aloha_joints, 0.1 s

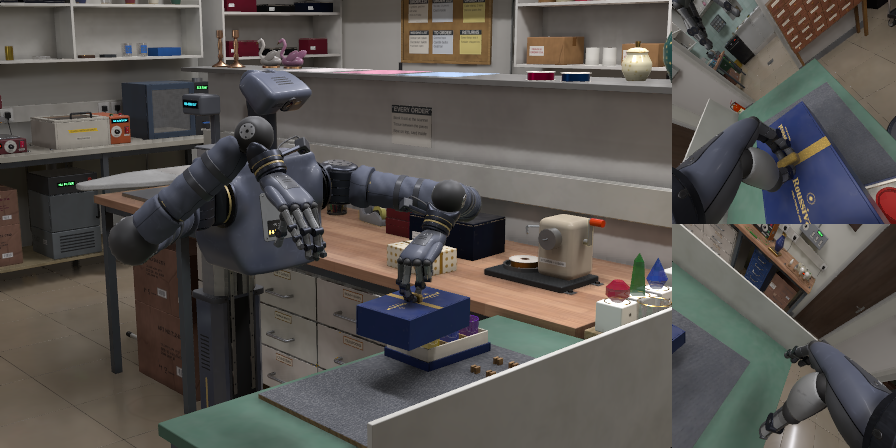R joints 84 55 -45 102 69 -102 36, 549 -307 356, 0 0 -100, 100 0 0, 96, tips 15 -12 123, 21 106 124, 4 106 125, -13 107 122, -28 104 102. L joints 82 29 -72 90 98 -70 -26, 535 15 196, 1 0 -100, -11 99 0, 10, tips 15 -32 124, 25 -57 125, 7 -58 125, -10 -41 57, -22 -41 51. Torso joints 697. Base. Camera 1796 -1343 737, -73 66 -21, 67 74 -1
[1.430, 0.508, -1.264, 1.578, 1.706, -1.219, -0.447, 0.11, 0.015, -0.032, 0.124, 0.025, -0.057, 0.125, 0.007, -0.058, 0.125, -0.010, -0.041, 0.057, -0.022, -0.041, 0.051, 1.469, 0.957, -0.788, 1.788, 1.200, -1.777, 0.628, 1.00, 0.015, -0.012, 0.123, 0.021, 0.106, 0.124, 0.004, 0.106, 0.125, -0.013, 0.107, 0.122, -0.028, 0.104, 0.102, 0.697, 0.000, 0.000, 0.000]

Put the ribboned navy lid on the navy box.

[1.399, 0.645, -1.220, 1.680, 1.771, -1.262, -0.524, 0.00, 0.017, -0.050, 0.119, 0.022, -0.048, 0.122, 0.005, -0.051, 0.122, -0.010, -0.041, 0.057, -0.022, -0.042, 0.051, 1.464, 0.959, -0.788, 1.793, 1.198, -1.774, 0.630, 1.00, 0.015, -0.012, 0.123, 0.021, 0.106, 0.124, 0.004, 0.106, 0.125, -0.013, 0.107, 0.122, -0.028, 0.104, 0.102, 0.699, 0.000, 0.000, 0.000]
